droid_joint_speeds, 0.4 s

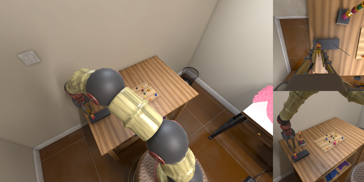R joints -43 31 29 74 0 46 20, 518 450 158, 0 0 -100, 38 -92 0, 18. Torso joints 256. Base. Camera 50 185 977, 57 -11 -81, -18 -98 1

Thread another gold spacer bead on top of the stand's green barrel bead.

[0.00, 0.01, 0.00, -0.01, 0.00, 0.00, 0.00, 0.78, 0.000, 0.000, 0.000, 0.000]
